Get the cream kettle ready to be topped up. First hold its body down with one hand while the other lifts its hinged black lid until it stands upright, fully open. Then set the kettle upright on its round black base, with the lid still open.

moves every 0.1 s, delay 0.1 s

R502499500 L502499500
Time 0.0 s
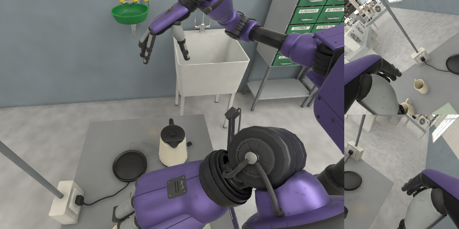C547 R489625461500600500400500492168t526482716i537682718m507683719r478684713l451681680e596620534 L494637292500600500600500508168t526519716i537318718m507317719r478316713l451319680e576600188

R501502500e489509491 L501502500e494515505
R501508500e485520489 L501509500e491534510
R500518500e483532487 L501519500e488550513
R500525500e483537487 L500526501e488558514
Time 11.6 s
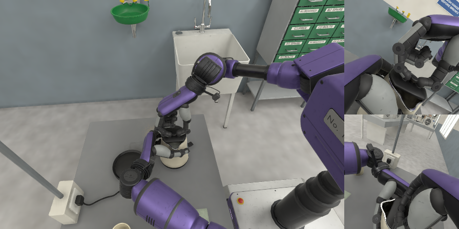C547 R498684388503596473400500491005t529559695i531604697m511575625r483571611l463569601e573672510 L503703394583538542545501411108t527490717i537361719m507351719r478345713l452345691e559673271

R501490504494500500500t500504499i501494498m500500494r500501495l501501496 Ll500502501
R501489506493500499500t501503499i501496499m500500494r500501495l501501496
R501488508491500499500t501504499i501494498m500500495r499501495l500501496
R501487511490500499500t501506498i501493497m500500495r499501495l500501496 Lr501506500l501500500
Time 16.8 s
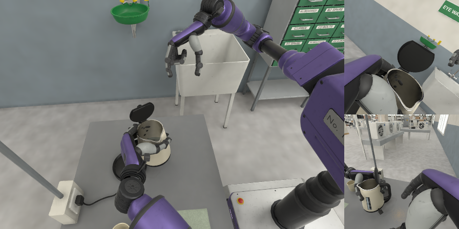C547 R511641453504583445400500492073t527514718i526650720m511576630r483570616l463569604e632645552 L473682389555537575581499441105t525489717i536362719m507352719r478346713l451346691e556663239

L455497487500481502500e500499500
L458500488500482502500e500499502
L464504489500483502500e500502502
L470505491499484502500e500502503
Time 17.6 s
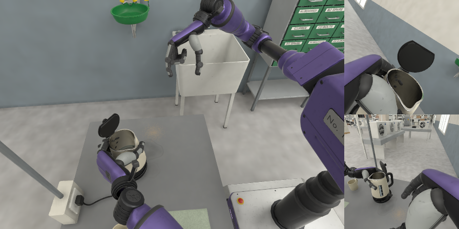C547 R511640453505583445400500492073t527514718i526650720m511576630r483570616l463569604e631646552 L441690382523537590597499476105t524489717i536362719m507352719r478346713l451345691e557663234

L497499498e499507518
Le499502514
L502493500
hold
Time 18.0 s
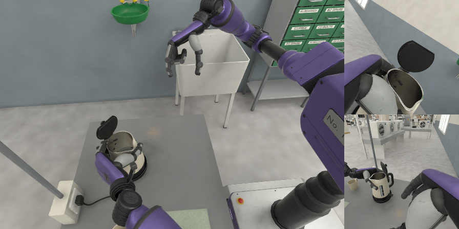C547 R511640453505583445400500491073t527514718i526650720m511576630r483570616l463569604e631646552 L440692382522537590597499476105t524489717i536362719m507352719r478346713l451345691e557665237

hold
hold
R504500502 L503493499499500502500
R505500503 L503493499
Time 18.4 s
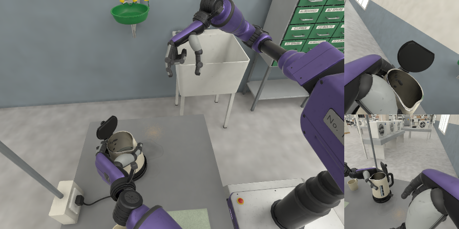C547 R511640453505583445400500491073t527514718i526650720m511576630r483570616l463569604e631646552 L439692382522537590597499477105t524488717i536362719m507352719r478346713l451345691e557664237

hold
hold
hold
L502498500498500502500
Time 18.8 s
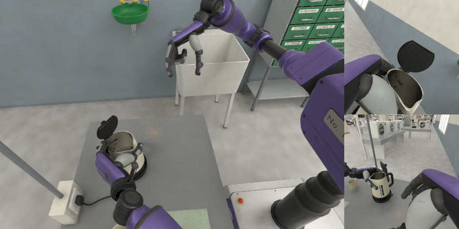C547 R511641454505583445400500492073t527514718i526650720m511576630r483570616l463569604e632645552 L440692382521537590597500477105t524489717i536362719m507352719r478346713l451345691e557664236

L502502501498500503500
L503505501498500503500e500510516
L502505500e501511516
L502503499499499502500e499509515
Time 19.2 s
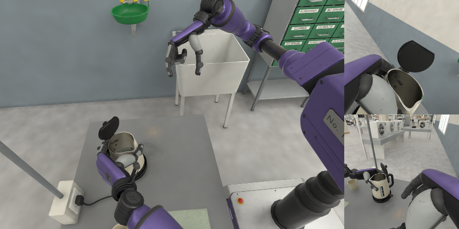C547 R511641454505583445400500492073t527514718i526650720m511576630r483570616l463569604e632645552 L440695382521539590597502477105t524489717i536362719m507352719r478346713l451345691e558666237

L502500499e499507515
L503500499e499506515
L502501499e499506517
L502501499e499506517
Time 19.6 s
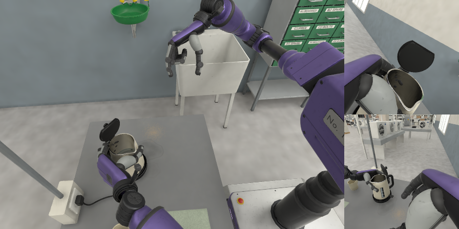C547 R511640454505583445400500492073t527514718i526650720m511576630r483570616l463569604e632645552 L440698382520539590597503477105t524489717i536362719m507352719r478346713l451345691e558668237

L502499499e499506516
L503498499499500501500e497504516
Le498503515
Le498502515
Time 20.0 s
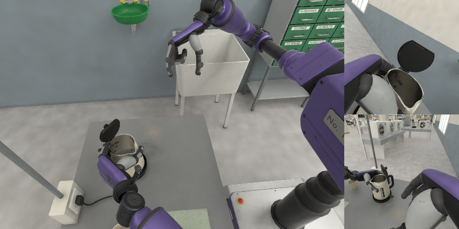C547 R511641453505583445400500492073t527514718i526650720m511576630r483570616l463569604e632645552 L440699382520539590597503477105t525488717i536362719m507352719r478346713l451346691e558670238

Le498502515
hold
L502500500500500500500t501475499i500514498m500507499r500504500l501501500
Lt500492500i500505500m500502500r500501500l500501500
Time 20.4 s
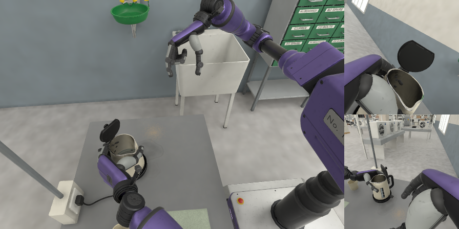C547 R511641453505583445400500491073t527514718i526650720m511576630r483570616l463569604e632645552 L440699382520539590597503477105t525488717i536362719m507352719r478346713l451346691e558669238

Lt500501500i500499500m500499500r500499500l500499500
Lt500502500i500498500m500498500r500498500l499496499
Lt499503500i500497500m500497500r500496500l500498500
Lt499504500i500496500m500496500r500496500
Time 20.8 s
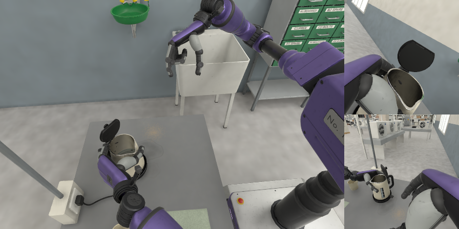C547 R512641453505583445400500491073t527514718i526650720m511576630r483570616l463569604e632645552 L440699382520539590597503477110t526491717i536359719m507350719r478344713l451343690e558670238

Lt500512500i500479500m500488500r500489500l501493497
Lt501519500i500469499m500481500r500484500l500485494
Lt501515500i501476500r500485500
Lt501505500r500494500l500493497
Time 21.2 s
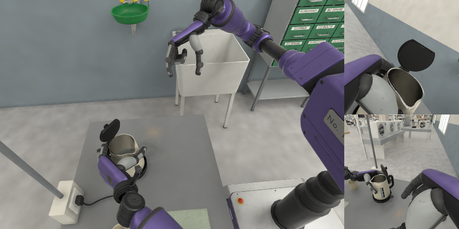C547 R511640453505583445400500491073t527514718i526650720m511576630r483570616l463569604e632645552 L440699382520539590597503477147t526507718i536333719m507334720r478329713l451332686e558670238

Lt500497500i501499500r500501500
L501497494e498500511
L500496487t500499500e499500507
L498494479e500504504
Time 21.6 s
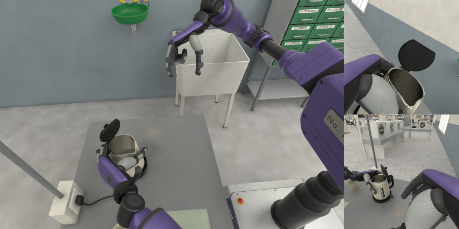C547 R511641454505583445400500492073t527514718i526650720m511576630r483570616l463569604e632645552 L440699381520539590597503477151t526507717i537329719m507330719r478328713l452329685e558669237

L498494475
L496492469
L494487466
L493480461
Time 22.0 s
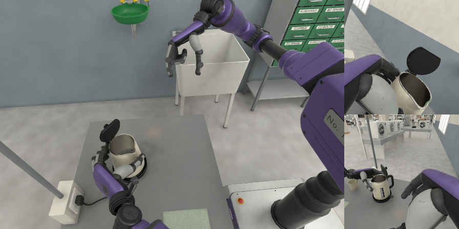C547 R511641454505583445400500492073t527514718i526650720m511576630r483570616l463569604e632645552 L438697370519539590597503478152t526507717i537329719m507330719r478328713l452328685e559669230

L493472461e499490496
L493465462
L494459467
L496459474
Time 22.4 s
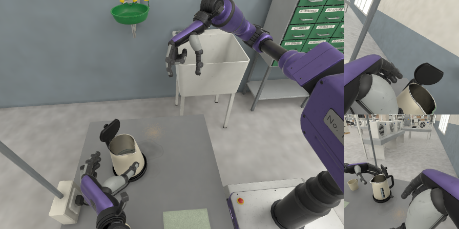C547 R511640453505583445400500491073t527514718i526650720m511576630r483570616l463569604e632645552 L434685353519538590597503478152t526507717i537329719m507330719r478328713l452328685e561664221

L497463480
L498470486
L499478491e494489513
L501487495e494494514
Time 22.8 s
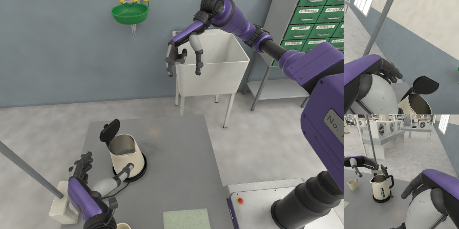C547 R512640453505583445400500491073t527514718i526650720m511576630r483570616l463569604e632645552 L432672345520539590597503477152t526507717i537329719m507330719r478328713l452328685e560656216

L501494498500500500500e495502516
hold
hold
hold
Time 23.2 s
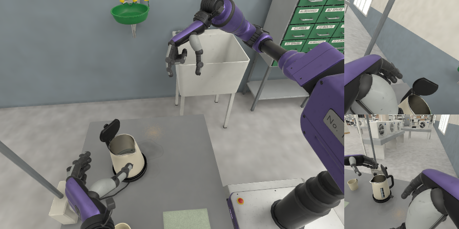C547 R511640453505583445400500492073t527514718i526650720m511576630r483570616l463569604e632645552 L432670344520539590597503477152t526507717i537329719m507330719r478328713l452328685e560654215

L502497500
hold
hold
hold
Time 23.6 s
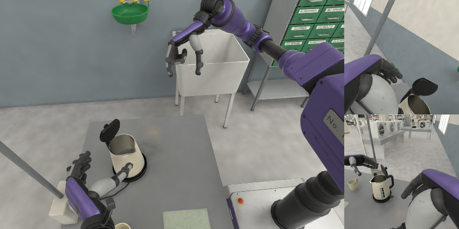C547 R511640453505583445400500492073t527514718i526650720m511576630r483570616l463569604e632645552 L432670345520539590597503477152t526507717i537329719m507330719r478328713l452328685e560654215

hold
hold
hold
hold
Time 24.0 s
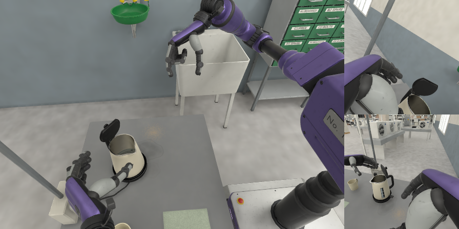C547 R512640453505583445400500491073t527514718i526650720m511576630r483570616l463569604e632645552 L432670345520539590597503477152t526507717i537329719m507330719r478328713l452328685e560654215

done
